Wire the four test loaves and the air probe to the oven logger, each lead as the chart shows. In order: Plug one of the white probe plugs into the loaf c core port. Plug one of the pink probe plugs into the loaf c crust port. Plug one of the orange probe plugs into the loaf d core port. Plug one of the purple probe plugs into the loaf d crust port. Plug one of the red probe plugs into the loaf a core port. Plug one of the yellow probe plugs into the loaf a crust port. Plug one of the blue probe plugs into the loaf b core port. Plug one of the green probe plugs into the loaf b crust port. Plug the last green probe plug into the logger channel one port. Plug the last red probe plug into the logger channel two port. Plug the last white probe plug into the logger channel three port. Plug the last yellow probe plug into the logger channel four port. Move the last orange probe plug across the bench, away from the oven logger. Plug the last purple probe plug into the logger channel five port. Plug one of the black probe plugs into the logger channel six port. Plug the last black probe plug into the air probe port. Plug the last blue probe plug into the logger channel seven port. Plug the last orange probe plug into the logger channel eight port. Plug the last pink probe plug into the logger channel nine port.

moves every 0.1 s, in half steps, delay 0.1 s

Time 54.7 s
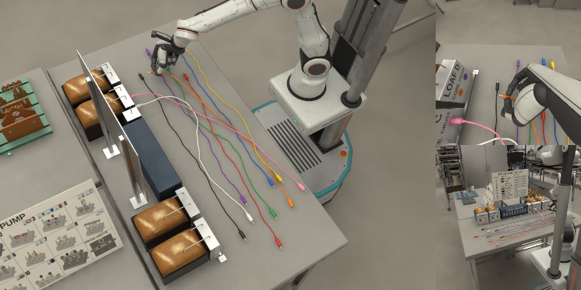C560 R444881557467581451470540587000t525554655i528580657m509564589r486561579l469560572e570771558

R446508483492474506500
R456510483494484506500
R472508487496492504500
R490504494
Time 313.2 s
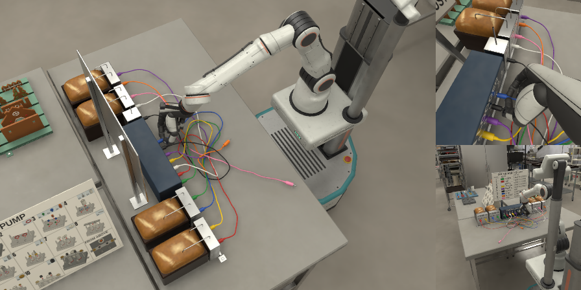C560 R461885477479581446458543580000t523555654i526577656m509562593r486558583l470558575e579786531

R484494488r499502498
R488492490m500502498r499502498l500501498
R494492494
R498492496r500502499
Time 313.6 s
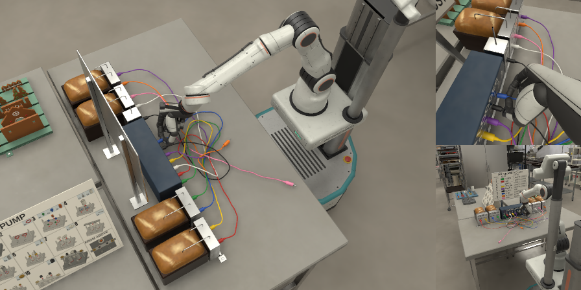C560 R461885477479581445459543580000t523555653i527577656m509564589r486560580l469559572e579786531

R500494496
R500494496
hold
hold
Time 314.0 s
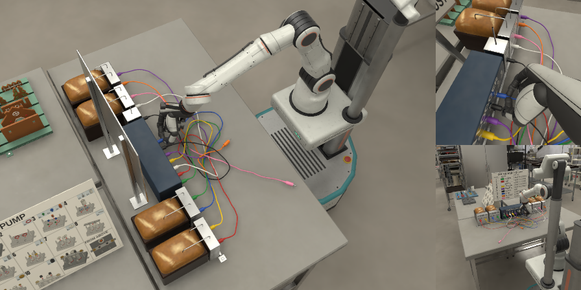C560 R461885477479581445458543580000t524555653i527577656m509564589r486561580l469559572e580786531

R494494494
R490494492
R488494490
R488494486
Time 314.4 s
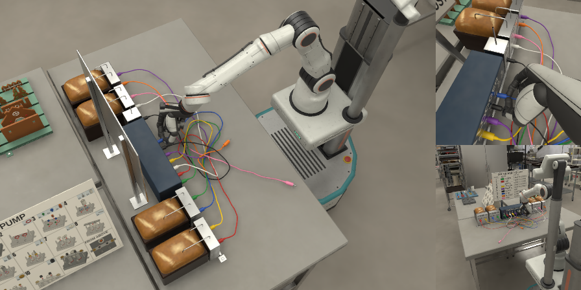C560 R461885477479581446459543580000t523556653i527577656m509564589r486561580l469559572e579786531

R486492486
R484490488
R486494494
R486494494
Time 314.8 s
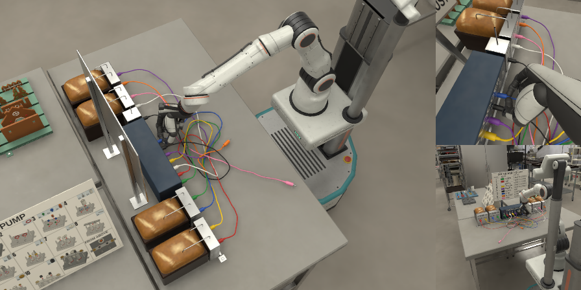C560 R460885477479581446459543580000t523555653i527577656m509564589r486561580l469559572e578787530

R486496492
R488498490
R490496490
R490492490
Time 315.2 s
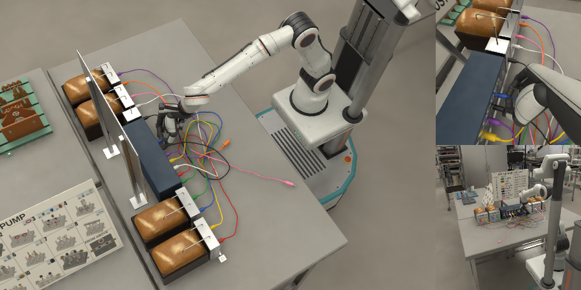C560 R460885477479581446459543580000t523556653i527577656m509564589r486561580l469559572e578787530

R494492494
R500492498
R502494500
R504494502
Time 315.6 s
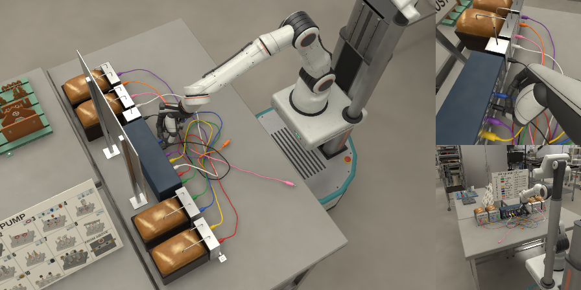C560 R460885477479581445458543580000t524555654i528577656m509564589r486561580l469559572e579786531

hold
hold
hold
Rt502511494i501488493m500500501r500500501l500500501
R502496502t501503498i500497497m500498507r500498506l501498505
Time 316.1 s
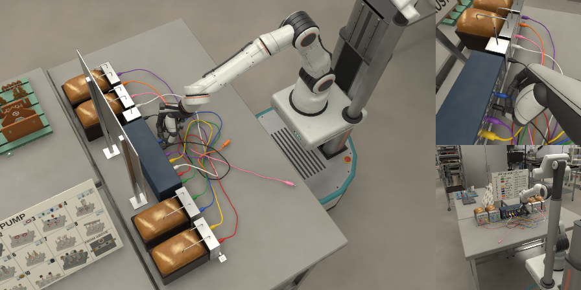C560 R461884477479581445458543580000t524555654i527577656m509564589r486561580l469559572e579786531

Rt500493500i498508499m500497511r500496512l501497510
Rt500490501i499511500m500499508r500498507l501498506
Rt500489501i498511501l500499503
R502500502t500495501i499505501m499500503r500500503l500500502
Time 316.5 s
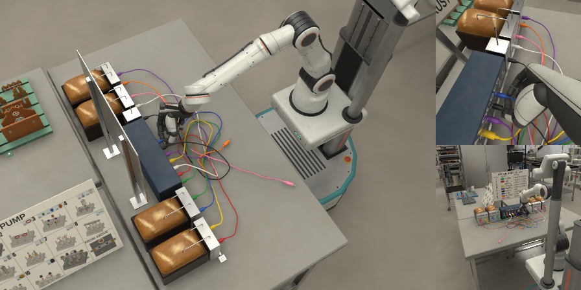C560 R461884477479581445458543580005t524548654i525586656m509562599r486558589l469556580e580786531

Rm499500503r500500503
Rm500500503r500500503l501500502
Rm500500503r500499502l501500502
Ri500499500m500500503
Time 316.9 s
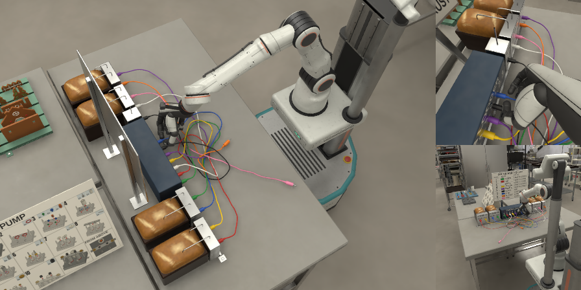C560 R461884477480581445458543580010t524544655i525589657m509561604r486557593l470556584e580786531

Rl500500501
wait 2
R504480512
R508462524498498502500
R515458530498488504500
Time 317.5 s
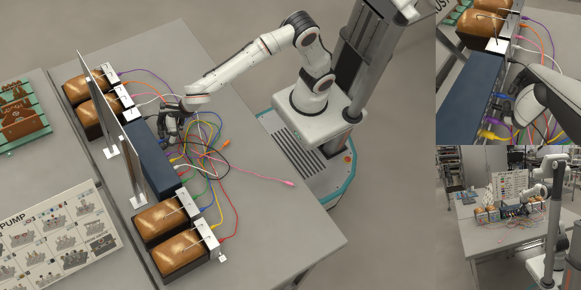C560 R461882478479581445457543580009t524544655i525589657m509561605r486557594l469556584e582785533

R521468526498476504500
R520476520496468504500
R520484516494466506500
R520488514494466508500
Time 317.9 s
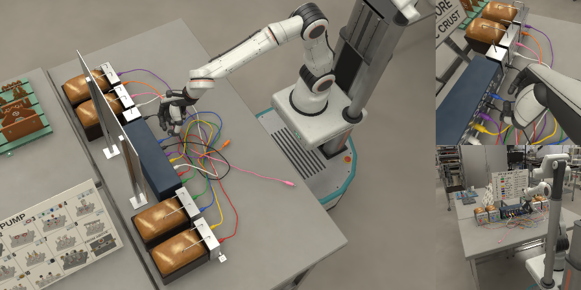C560 R466876483488579440442543569009t524544655i525589657m509561605r486557594l469556584e589781538

R522490514496464508500
R520492510496464506500
R518494510494464506500
R518494508494464506500
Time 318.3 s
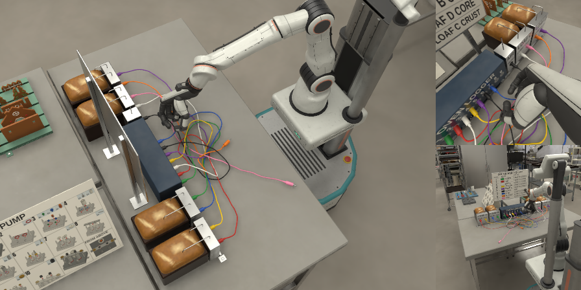C560 R471874485500577436423541549009t524544655i525589657m509561605r486557594l469556584e593780542

R518496508494464506500
R516496506494466506500
R516498506494464506500
R516498506494464508500
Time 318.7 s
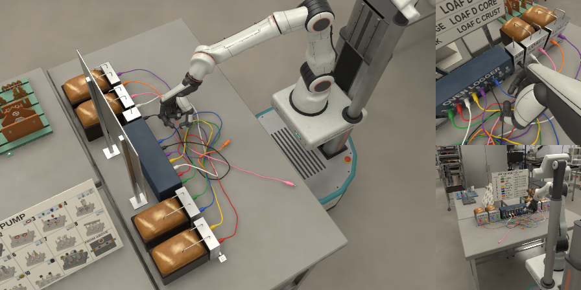C560 R475873486514575436411538524009t524544655i525589657m509561605r486557594l469556584e592780544

R516498504494464508500
R516498504496464506500
R516496504496464506500
R516496504494466506500
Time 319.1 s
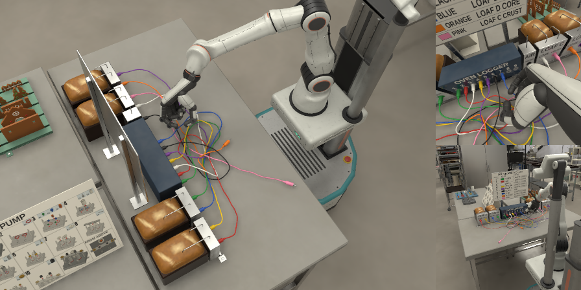C560 R479873487528575440406533498009t524545655i525589657m509561605r486557594l469556584e589781545

R516498502494464506500
R514498504494464506500
R514498502494464506500
R516498502494464506500
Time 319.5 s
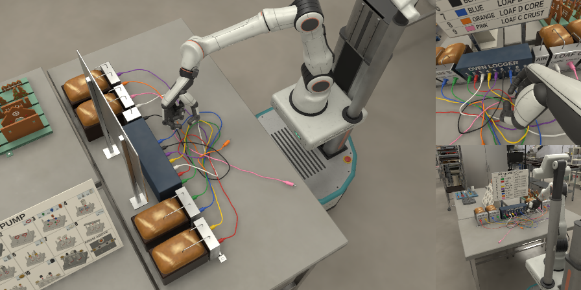C560 R483873488541575447409527468009t524545655i525589657m509561605r486557594l469556584e583783545

R516498502496464504500
R516498502494464504500
R516498502494464506500
R516498502496464506500
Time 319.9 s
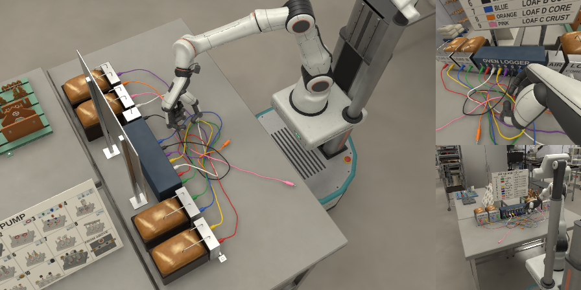C560 R487873488550575456419522446009t524545655i525589657m509561605r486557594l469556584e576786545

R516498500496464506500
R518500498494464506500
R518500498494464504500
R518498498496464504500
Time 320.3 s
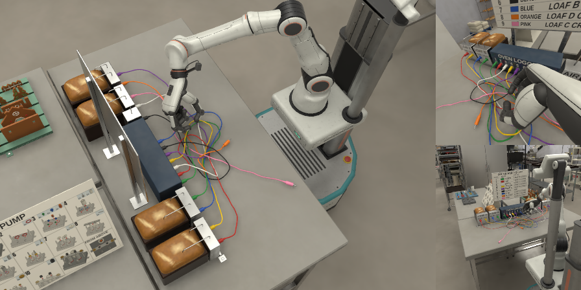C560 R491873489556577470438515423009t524545655i525589657m509561605r486557594l469556584e570789545

R518498498496464506500
R520498498496464506500
R520500498496464504500
R520500498496464504500
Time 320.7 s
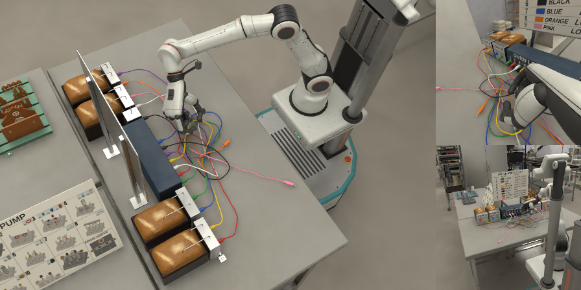C560 R495873489559579484461510408009t524545655i525589657m509561605r486557594l469556584e565792543

R520500496496464504500
R522500496494464506500
R520502496496464506500
R522502494496464504500
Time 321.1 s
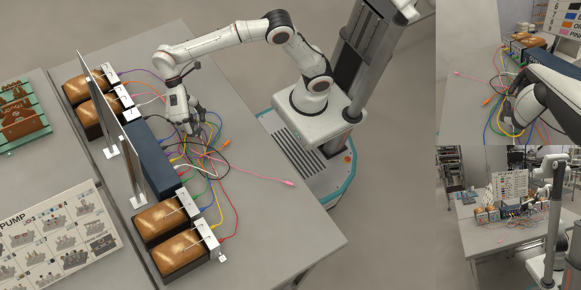C560 R499873489557582495484506402009t524545655i525589657m509561605r486557594l469556584e561795540

R522502492496464504500
R524502494496464506500
R524504494496464506500
R526506491496464504500
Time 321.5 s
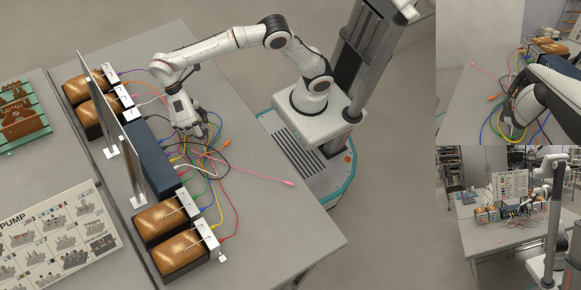C560 R503875488551585510515502401009t524545655i525589657m509561605r486557594l469556584e559797536

R524506490498464504500
R526508489498464506500
R526510489496464506500
R528512487496464506500
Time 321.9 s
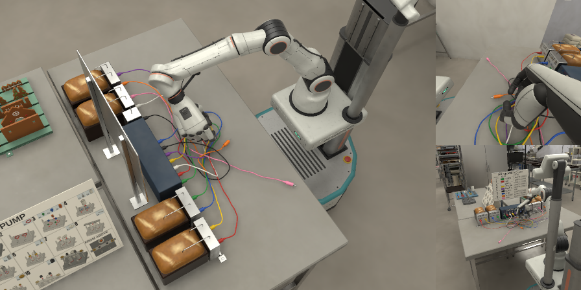C560 R508877486543588520541501409009t524545655i525589657m509561605r486557594l469556584e559798531

R528516487498464506500
R526524483498468504500
R522532482498476502500
R514538484498486502500
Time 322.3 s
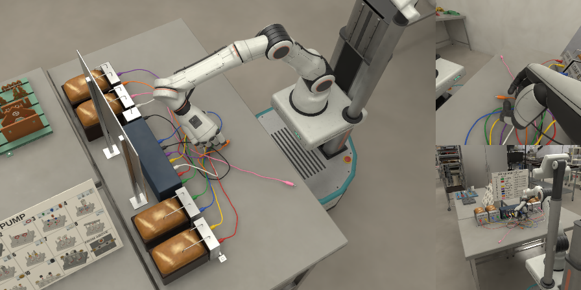C560 R513882483534590527561501421009t524545655i525589657m509561605r486557594l469556584e559799526

R506536486
R500522492
hold
hold
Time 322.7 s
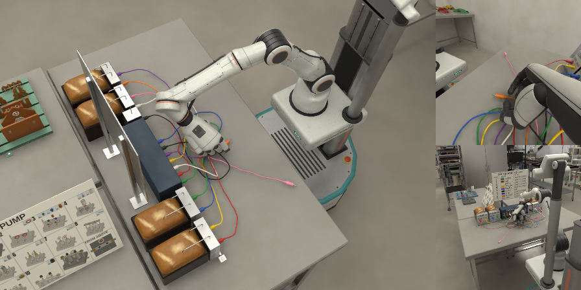C560 R513888481533590528563501422009t524545655i525589657m509561605r486557594l469556584e558801524

hold
R520504504500498500500
R538512505500496500500
R540520505500496500500
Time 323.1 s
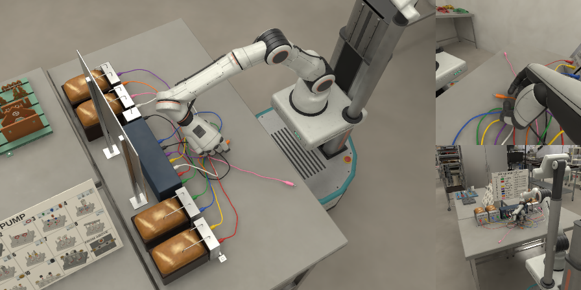C560 R517889481532590528564501423009t524545655i525589657m509561605r486557594l469556584e561799525

R530528505500496500500
R518534504
R508532502
R502520502
